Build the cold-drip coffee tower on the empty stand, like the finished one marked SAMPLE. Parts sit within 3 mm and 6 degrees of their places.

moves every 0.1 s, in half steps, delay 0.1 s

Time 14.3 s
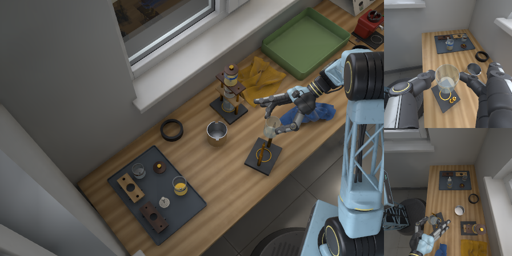C560 R568819433426558465458501591050t500460676i530601674m500534678r470601674e601685391

R500560500501500498500
R501528498
hold
hold
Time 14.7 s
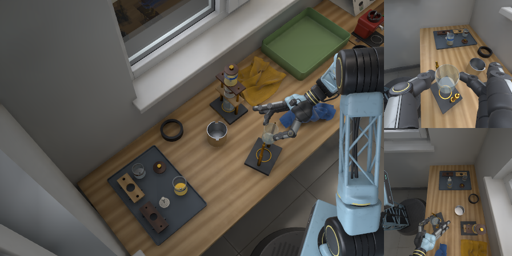C560 R568827433426558465458501591050t500460676i530601674m500534678r470601674e600690396

hold
R500500500
hold
hold
R499522495
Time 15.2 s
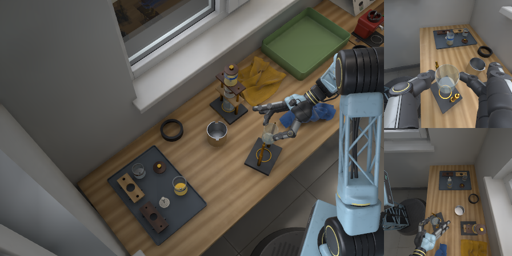C560 R568827433427558465458501591050t500460676i530601674m500534678r470601674e600690396

R498548492
R497568493
R499578497501500498500
R498582499
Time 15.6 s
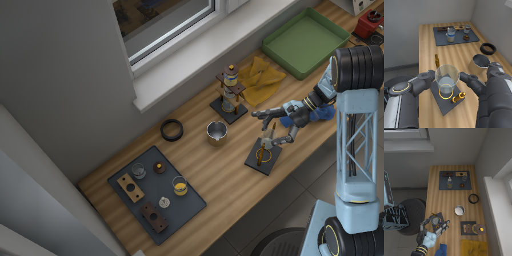C560 R568842432427559465458501591050t500460676i530601674m500534678r470601674e600697405

R498584499
R500582500
R502576501e495558546
R501556498
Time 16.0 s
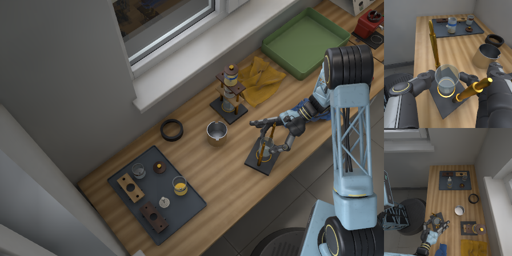C560 R567858432427558465457501590050t500460676i530601674m500534678r470601674e600710416

R499536497
R501520498
R500514500
R499508502
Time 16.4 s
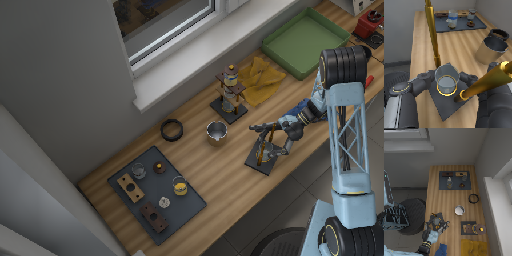C560 R567864432427559465458500591050t500460676i530601674m500534678r470601674e600715419

R500502500
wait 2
Ri500507495m500487497r500507495
Rt500502502i500504497m500493500r500504497
Rt500483506m500511505
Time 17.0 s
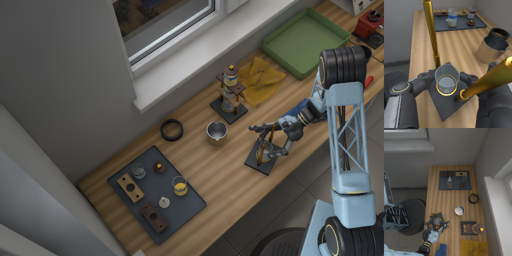C560 R567864432427559466458500591052t500460677i530601675m500535679r470601675e600715419

Rt500459504i500498500m500534504r500498500
Rt500451498i500492502m500549500r500492502
Rt500462495i500496501m500537498r500496501
Rm500522495
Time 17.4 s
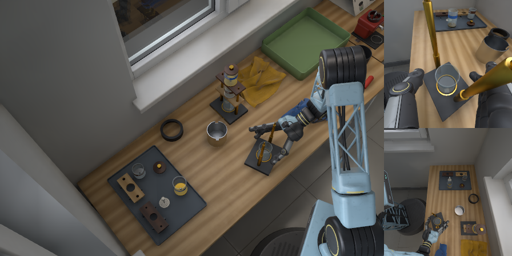C560 R567864432427559466458500591138t500417679i530592678m500578682r470592678e600715419

Rt500491497i500498500m500513497r500498500
Rt500497499
R500494500t500497499m500505499
R500472500
